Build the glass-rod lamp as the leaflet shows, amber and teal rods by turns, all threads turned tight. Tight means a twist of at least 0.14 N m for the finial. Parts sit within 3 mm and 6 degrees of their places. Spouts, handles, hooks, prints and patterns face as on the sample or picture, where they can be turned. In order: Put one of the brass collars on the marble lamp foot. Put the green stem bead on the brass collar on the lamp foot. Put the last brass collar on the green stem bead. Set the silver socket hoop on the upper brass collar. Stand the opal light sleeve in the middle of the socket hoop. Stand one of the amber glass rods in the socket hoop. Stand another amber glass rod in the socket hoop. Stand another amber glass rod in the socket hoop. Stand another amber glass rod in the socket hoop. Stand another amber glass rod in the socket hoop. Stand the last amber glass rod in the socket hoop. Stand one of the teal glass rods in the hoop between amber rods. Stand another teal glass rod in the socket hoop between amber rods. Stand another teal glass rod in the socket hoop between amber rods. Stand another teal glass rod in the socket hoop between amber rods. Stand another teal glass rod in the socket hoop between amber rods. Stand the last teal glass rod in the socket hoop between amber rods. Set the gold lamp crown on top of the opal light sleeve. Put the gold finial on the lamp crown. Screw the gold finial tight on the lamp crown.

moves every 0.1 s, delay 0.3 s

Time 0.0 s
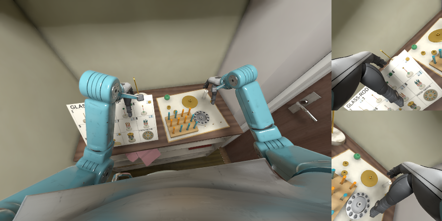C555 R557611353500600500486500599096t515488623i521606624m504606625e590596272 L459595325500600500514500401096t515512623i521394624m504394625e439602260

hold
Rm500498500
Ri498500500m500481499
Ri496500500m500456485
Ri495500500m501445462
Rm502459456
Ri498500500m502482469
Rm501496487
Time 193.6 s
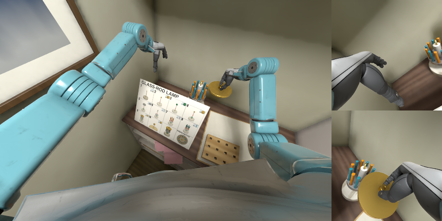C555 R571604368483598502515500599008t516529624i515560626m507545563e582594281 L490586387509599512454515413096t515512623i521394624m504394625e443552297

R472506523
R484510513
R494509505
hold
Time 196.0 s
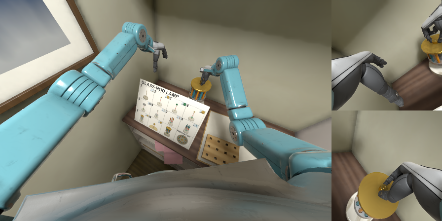C555 R554614382484599504515498599008t515529624i515560626m507545563e570592289 L490586387510599512454515413096t515512623i521394624m504394625e443552297

R500505499500501500500t500509498i502491497
R500503500500502500500t500501500i500499500
R501501500499502500500t500499500i500501500
Rt500498500i500501500
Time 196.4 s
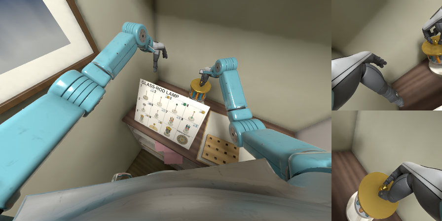C555 R554616382484599505515498599008t515529624i515560626m507545563e570593288 L490586387510599512454515413096t515512623i521394624m504394625e443552297

Rt500498500i500501500
Rt500497500i500502500
Rt500495500i500507499m500500502
Rt500495500i500508499m500499507
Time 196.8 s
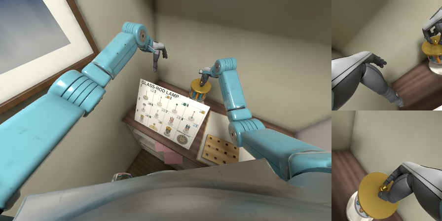C555 R554616382484599504517499599011t515527624i516562626m507545563e570592289 L490586387510599512454515413096t515512623i521394624m504394625e443552297

Rt499495500i499504500m500500506
R501498500m499500506
R503491498i500499500m499500506
R510483494t500496500i500502500m500499504
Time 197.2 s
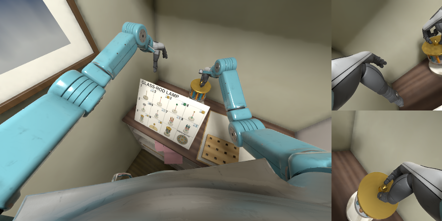C555 R554616382484599504517499599018t516524624i515569625m507544568e570592289 L490586387510599512454515413096t515512623i521394624m504394625e443552297

R521479485t500499500m500500502
R531480477t500502500m500500501
R538483472m500500501
R541487469
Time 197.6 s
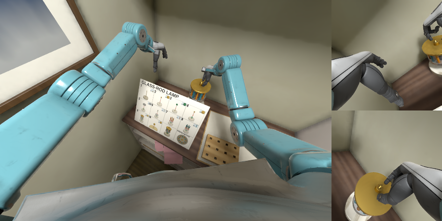C555 R559610379485599504517499599022t515520624i515570626m506543573e574592287 L490586387510599512454515413096t515512623i521394624m504394625e443552297

R541489468
R542492468e523505476
R542494467
R542497466
